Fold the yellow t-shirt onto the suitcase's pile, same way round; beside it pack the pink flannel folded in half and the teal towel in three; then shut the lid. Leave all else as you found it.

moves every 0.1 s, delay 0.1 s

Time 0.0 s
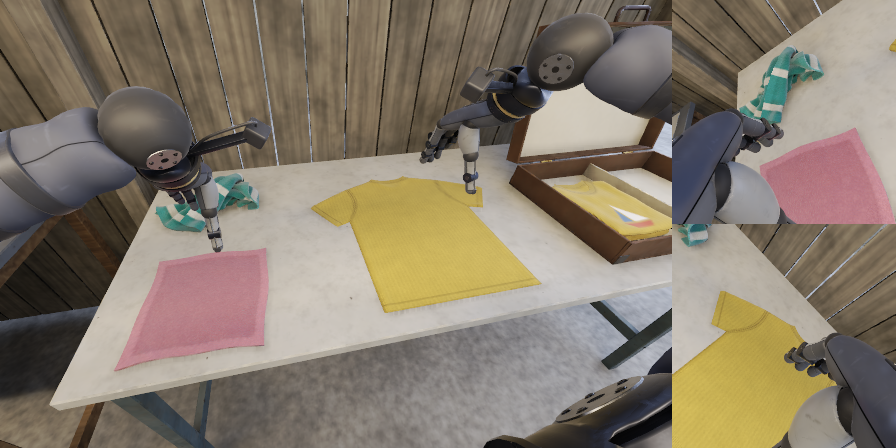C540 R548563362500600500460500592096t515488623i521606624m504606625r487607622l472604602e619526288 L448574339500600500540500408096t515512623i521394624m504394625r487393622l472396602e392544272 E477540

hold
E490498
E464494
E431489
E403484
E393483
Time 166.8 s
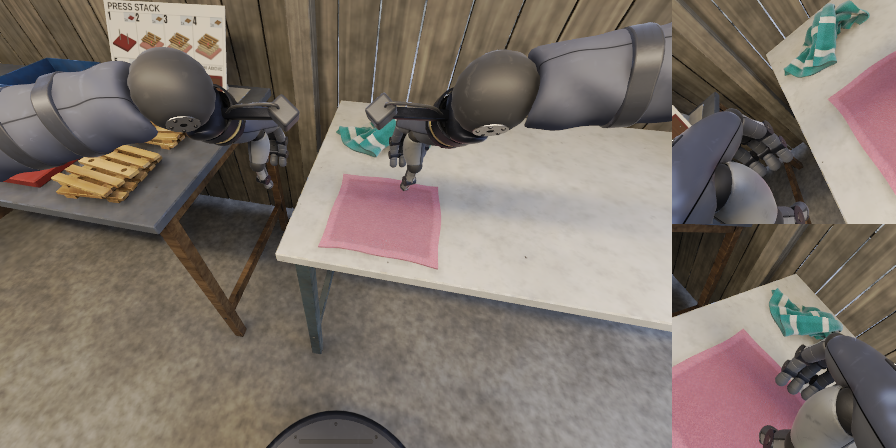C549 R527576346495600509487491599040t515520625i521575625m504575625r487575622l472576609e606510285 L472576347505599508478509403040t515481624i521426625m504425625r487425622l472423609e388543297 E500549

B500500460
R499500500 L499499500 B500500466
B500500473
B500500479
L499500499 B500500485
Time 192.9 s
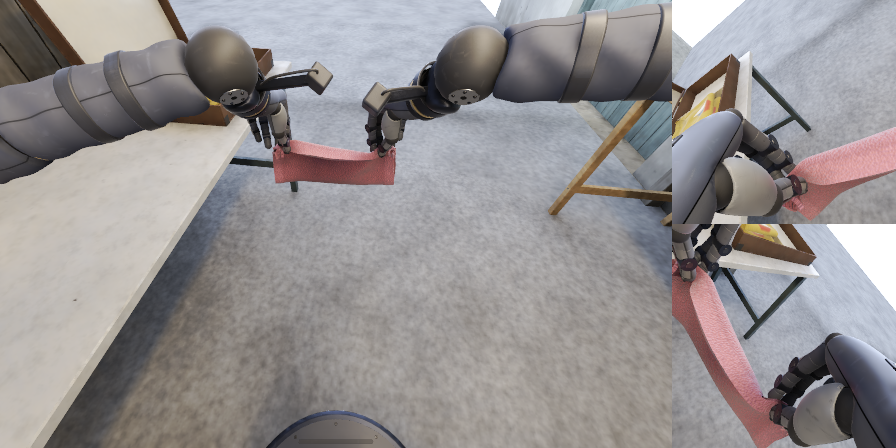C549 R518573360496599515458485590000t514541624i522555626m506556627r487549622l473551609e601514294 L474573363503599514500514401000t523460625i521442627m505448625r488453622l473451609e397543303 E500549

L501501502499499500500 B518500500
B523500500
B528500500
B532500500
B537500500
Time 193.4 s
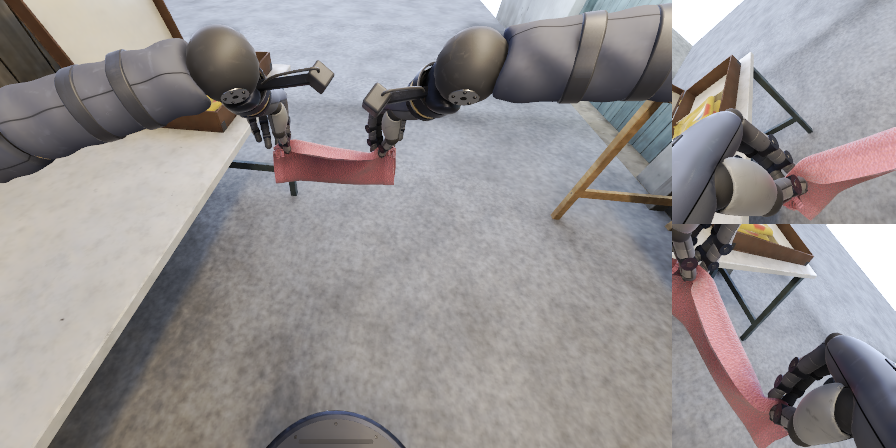C549 R518573360496599514458485590000t514541624i522555626m506556627r487549622l473551609e601514293 L474573363503599514501514401000t523460625i521442627m505448625r488453622l473451609e398543303 E500549

B541500500
B545500500
B549500500
B553500500
B556500500
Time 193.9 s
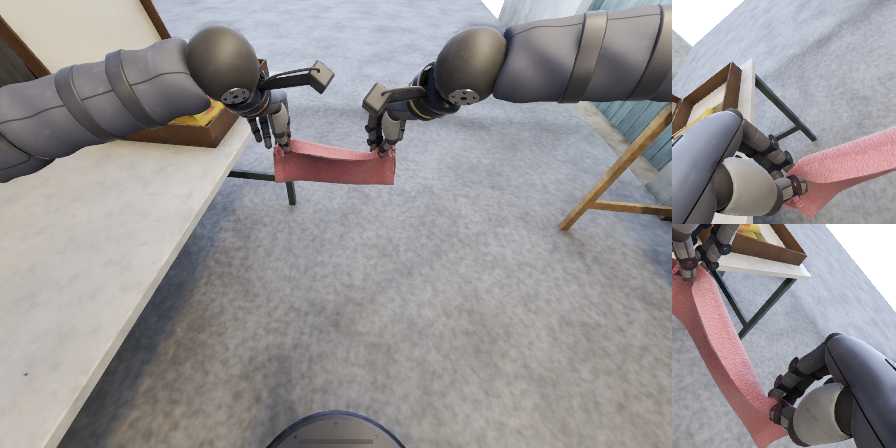C549 R518573360496599514458485590000t514541624i522555626m506556627r487549622l473551609e601514293 L474573363503599514501514401000t523460625i521442627m505448625r488453622l473451609e398543303 E500549

B559500500
B562500500
B565500500
B567500500
B569500500
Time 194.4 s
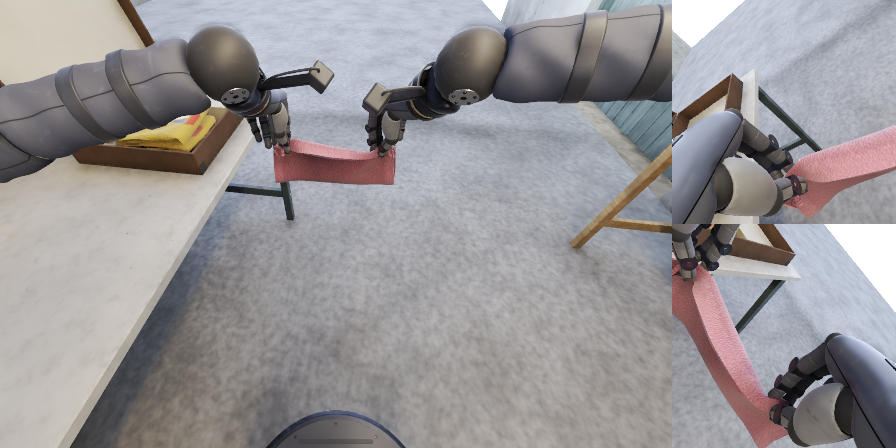C549 R518573360496599514458485590000t514541624i522555626m506556627r487549622l473551609e601514297 L474573363503599514501514401000t523460625i521442627m505448625r488453622l473451609e398543307 E500549

B571500500
B572500500
B573500500
B574500500
B574500500
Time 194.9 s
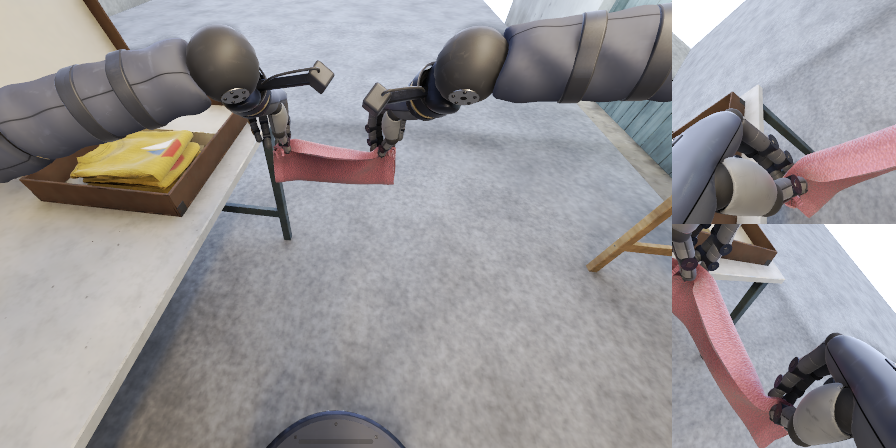C549 R518573360496599514458485590000t514541624i522555626m506556627r487549622l473551609e601514297 L474573363503599514501513401000t523460625i521442627m505448625r488453622l473451609e398543307 E500549

B574500500
B574500500
B574500500
B573500500
B572500500
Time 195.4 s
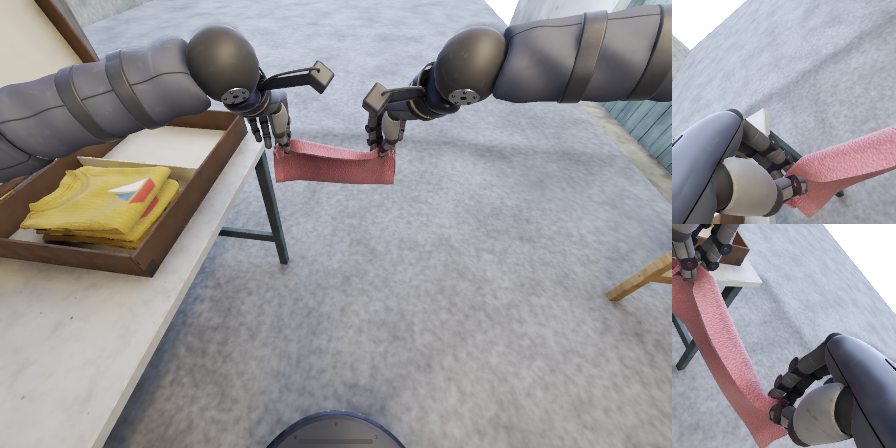C549 R518573360496599514458485590000t514541624i522555626m506556627r487549622l473551609e601514297 L474573363503599513501513401000t523460625i521442627m505448625r488453622l473451609e398543307 E500549

B570500500
B568500500
B565500500
B563500500
B560500500
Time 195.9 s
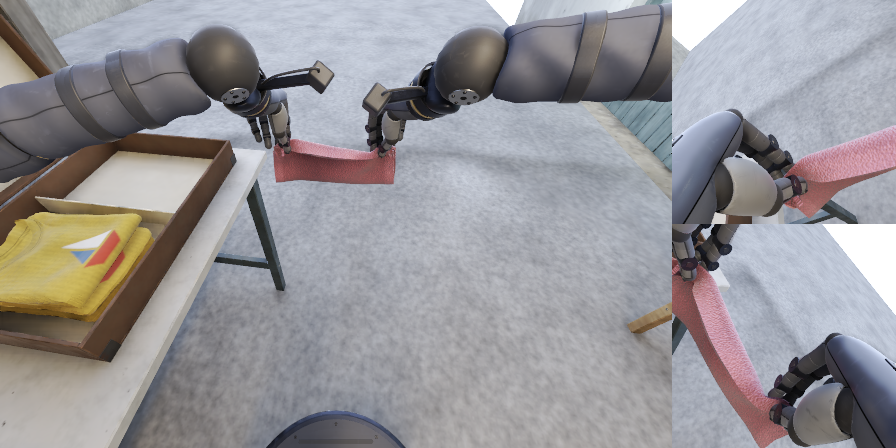C549 R518573360496599514458486590000t514541624i522555626m506556627r487549622l473551609e601513296 L474573363503599513501513401000t523460625i521442627m505448625r488453622l473451609e398543306 E500549

B557500500
B554500500
B551500500
B547500500
B542500500
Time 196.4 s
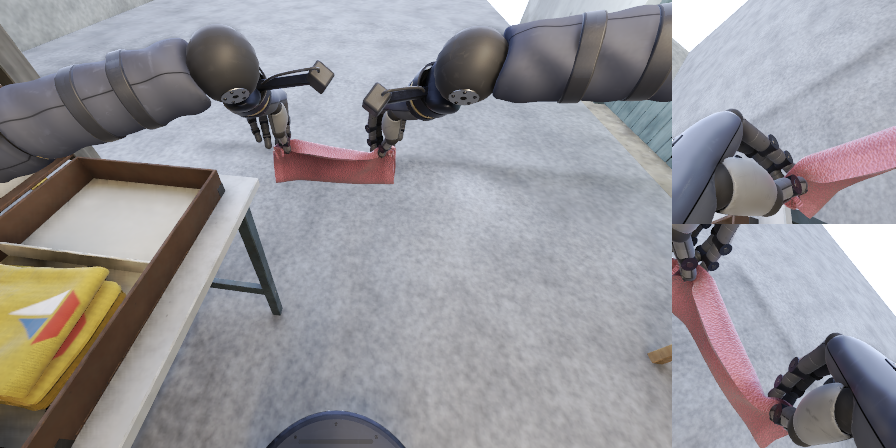C549 R518573360496599514458486590000t514541624i522555626m506556627r487549622l473551609e601513295 L474573363503599513501513401000t523460625i521442627m505448625r488453622l473451609e398543305 E500549

B538500500
B534500500
B529500500
B524500500
B520500500
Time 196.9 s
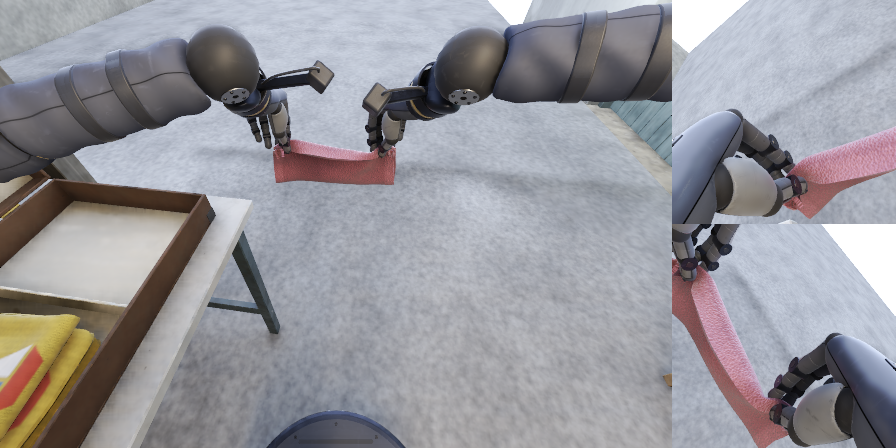C549 R518574360496599514458486590000t514541624i522555626m506556627r487549622l473551609e601513294 L474573363503599513501513401000t523460625i521442627m505448625r488453622l473451609e398543304 E500549

B515500500
B510500500
B505500500
B501500504
B500500514
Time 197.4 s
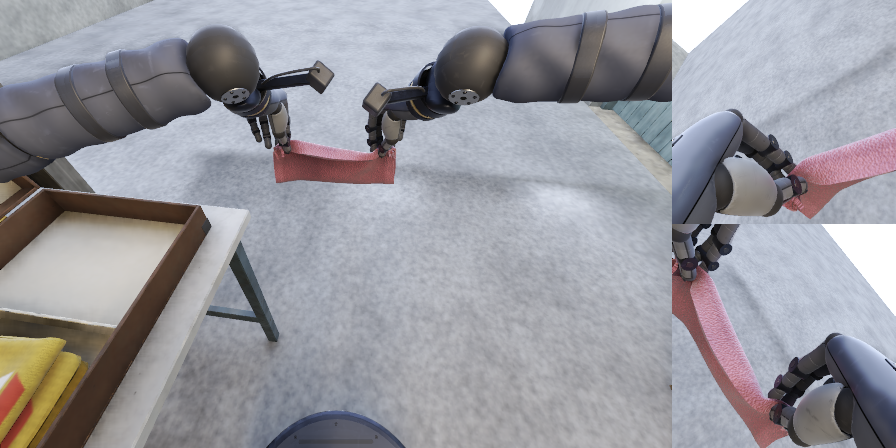C549 R518573360496599514458486590000t514541624i522555626m506556627r487549622l473551609e600513293 L474573363503599513501513401000t523460625i521442627m505448625r488453622l473451609e397543302 E500549

B500500529
R498500501 L497500500 B500500543
R497500501499499499500 Li498530486 B500500554
B500500563
R499499499500500500500 B500500569
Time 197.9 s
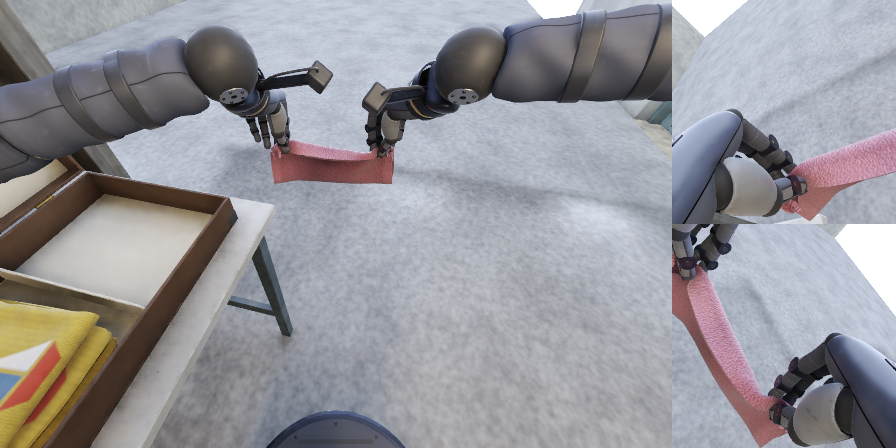C549 R518573360496599513457486589000t514541624i522555626m506556627r487549622l473551609e598513296 L473573363503599513501513401001t522460625i521442627m506448625r488453622l473451609e395543300 E500549

L499500499 B500500573
Lm499511494 B500500573
B500500570
B500500565
L501499500t501456474 B500500557
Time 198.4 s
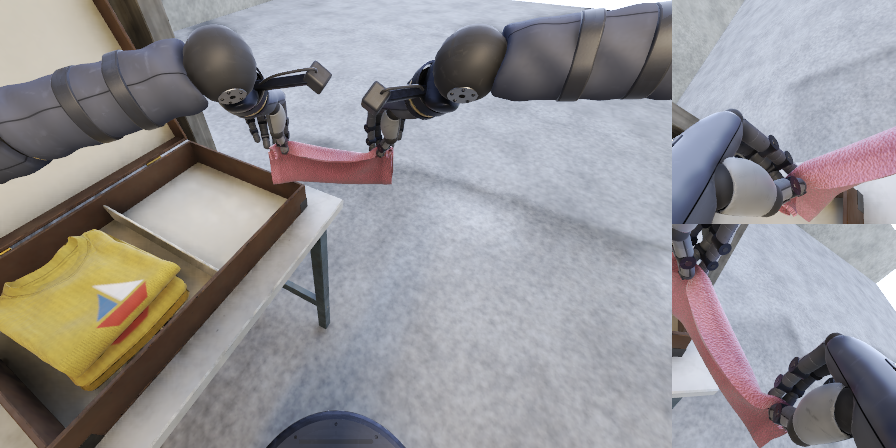C549 R518573360496599514457486589000t515541624i522556626m506556626r487549622l473551609e599513295 L473573363503599513501513401001t521460625i521442627m503447625r488453622l473451609e395543300 E500549

R501500500 B500500546
B500500532
R502500500 L502500500 B500500518
hold
R502500499 L503500500
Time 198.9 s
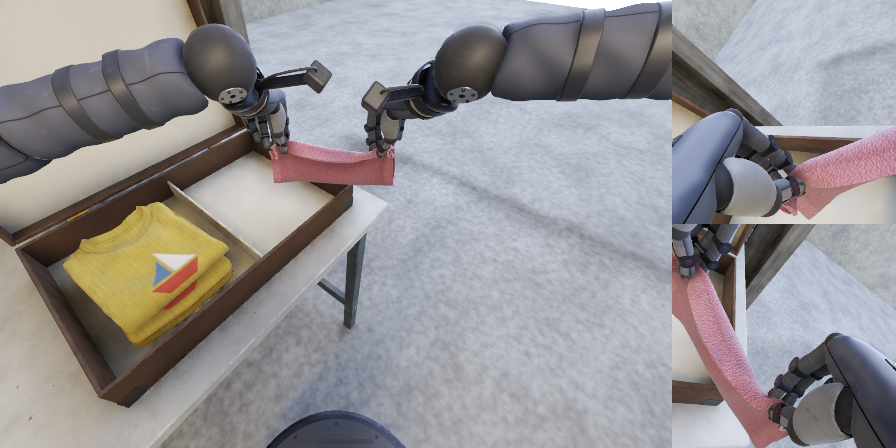C549 R518573360496599514457486589000t515541624i522556626m506556626r487549622l473551609e601513293 L474573363503599513501513401001t520460625i521442627m502447625r488453622l473451609e397543303 E500549

hold
R500500500 L500500500
hold
hold
hold
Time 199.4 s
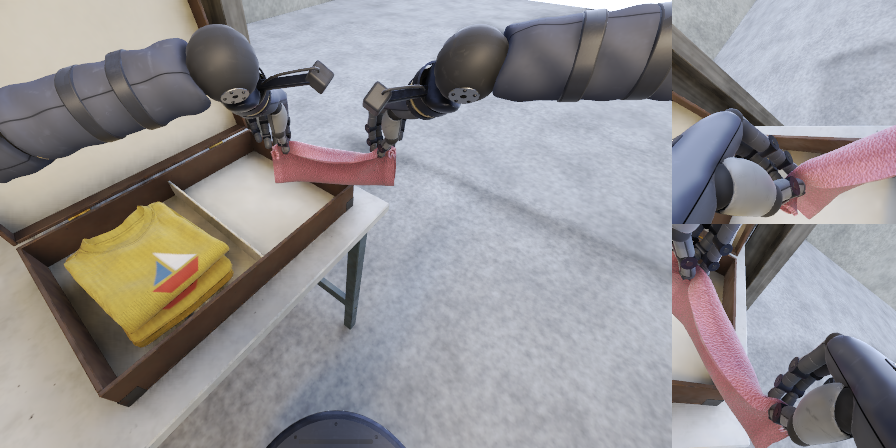C549 R518573360496599514457486589000t515541624i522556626m506556626r487549622l473551609e601514293 L474573363503599513501513401001t520460625i521442627m502447625r488453622l473451609e398543303 E500549

R491500504500502500500 L494500509500502500500
R482500508501505500500 L487500519501505500500
R476500510501506499500 L482500525501506499500
R475500510501507499500 L480500526501506499500
R475500510501507500500 L481501527501507500500
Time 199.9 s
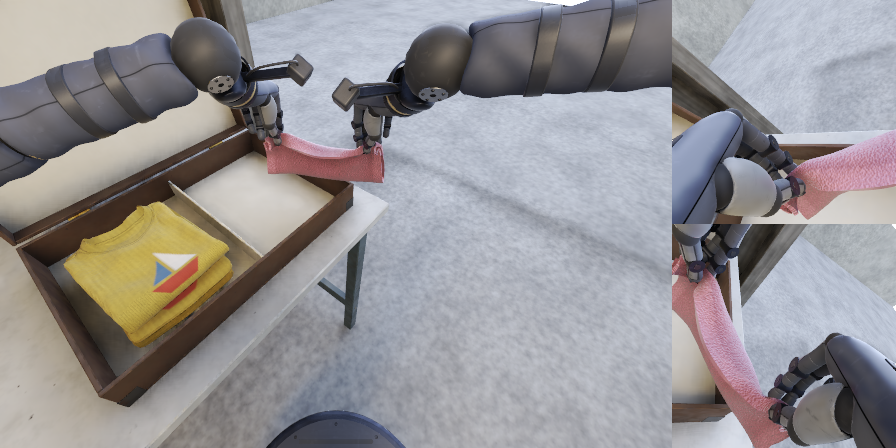C549 R508573364498599515467485593000t515541624i522556626m506556626r487549622l473551609e590512299 L466573374505599514491515401001t520460625i521442627m502447625r488453622l473451609e395545301 E500549

R475500511501507500500e467494512 L481501527501508500500
R474501512501508500500 L481500528501508499500
R474501512501509500500 L480501528501508499500
R474502511501509500500 L481502528502509499500
R475501510502510499500 L482501527502510500500e502502502
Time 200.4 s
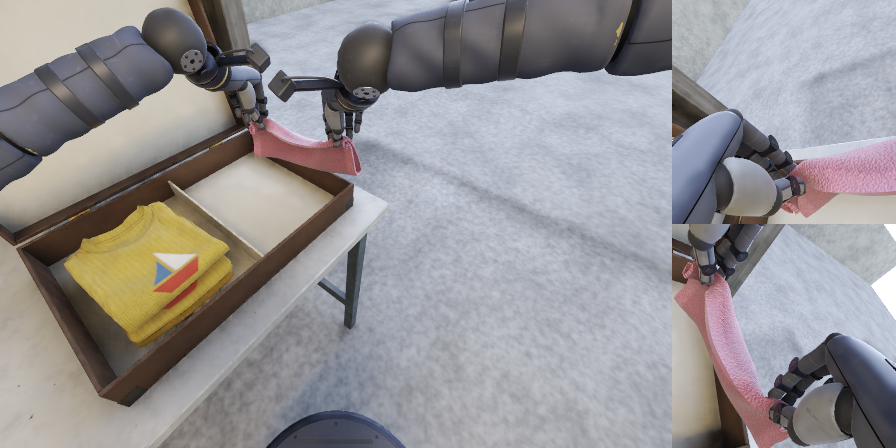C549 R495574370501599516480484597000t514541624i522556626m506556627r487549622l473551609e572511305 L457574388508599515477516404001t521460625i521442627m502447625r488453622l473451609e393548300 E500549

R477502510502510499500 L483501525502510500500e503502502
R479502509501510500500 L484502522502510499500e504504503
R481503508501510500500 L486503520501510499500
R483502508502510500500 L488502518501510500500
R486504506502510499500 L490503515502510500500
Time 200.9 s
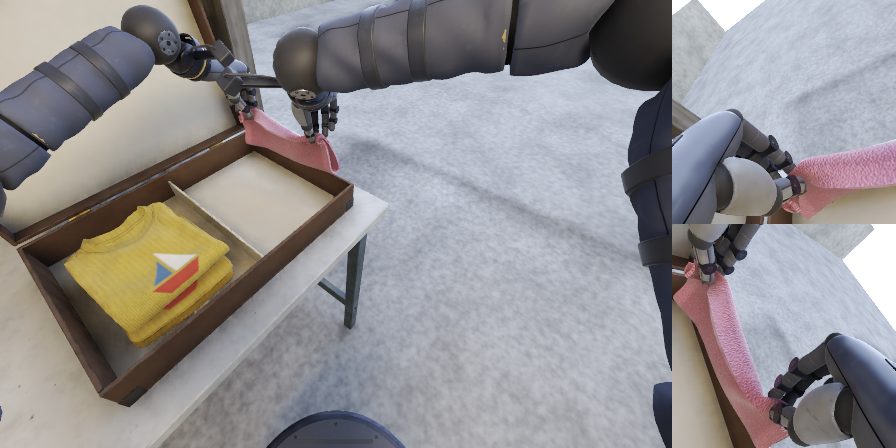C549 R483576375505598519500481598000t514541624i522556626m506556627r487549622l473551609e554513308 L448575401512598515458519411000t522460625i521442627m502448625r488453622l473451609e396550303 E500549

R489503504501510499500 L491503512502510500500
R492503503501510500500e483513505 L493504508502510500500
R495504502501509500500e489517507 L497504505502509500500
R499508501501506500500e494515506 L499507503501506500500
R500511500501503500500e499512505 L500511501500503500500
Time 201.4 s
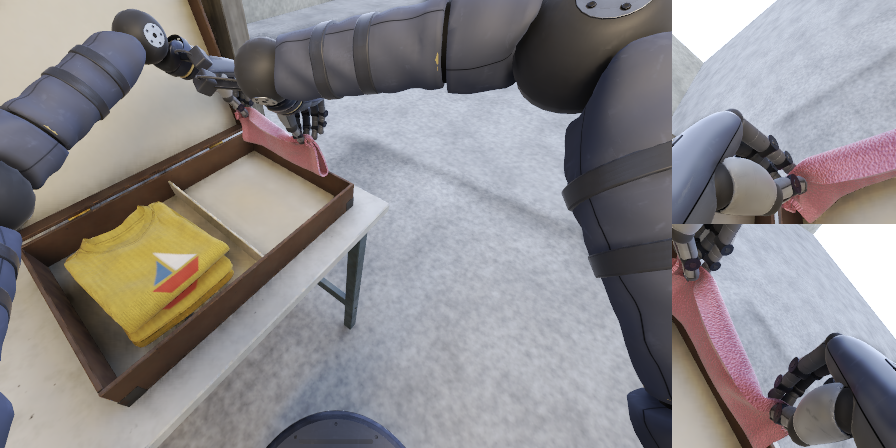C549 R480578376508598519515480597000t514541623i522555626m506556627r487549622l473551609e546519310 L446578404515598516446521419000t523459625i521442627m502448625r488453622l473451609e400553305 E500549

R500516499e500517508 L500516499
R500521500e503522509 L500521499
R500525500e503525509 L500525500
R501525500e504524508 L500525501
R501523500e503526508 L500523500
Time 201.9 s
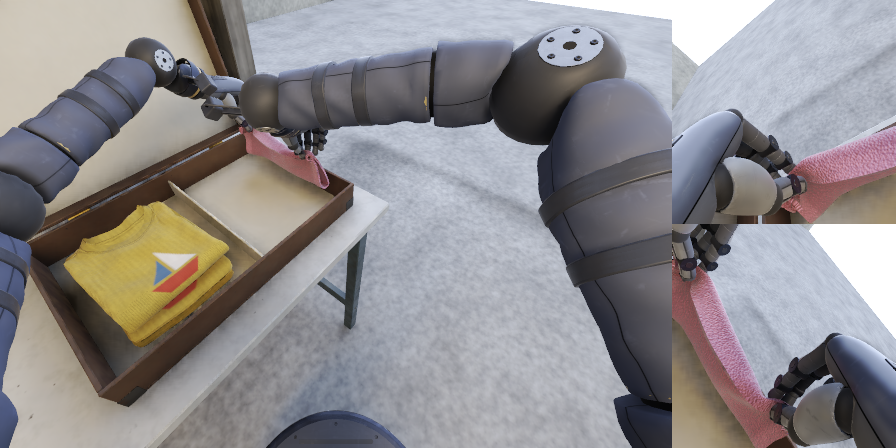C549 R480590376509598519515479597000t514541623i522555626m506556627r487549622l473551609e547530315 L446590404515598515445521419000t523459625i521442627m502448625r488453622l473451609e399559304 E500549

R500520500e502523506 L499519500
R500512500e501513503 L499511500
Re500504501
L500500499
hold
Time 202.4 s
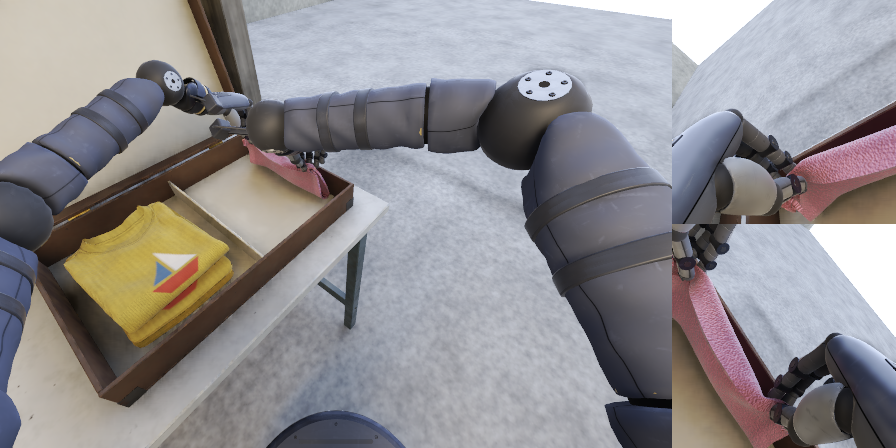C549 R480595377509598519515479597000t514541623i522555626m506556627r487549622l473551609e548537316 L445595404515598515445521419000t523459625i521442627m502448625r488453622l473451609e399562304 E500549

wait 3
R500500499
hold
R499504499 L500503499
R499507498e500510502 L499507498
R498509497499501500500e500513502 L497509497
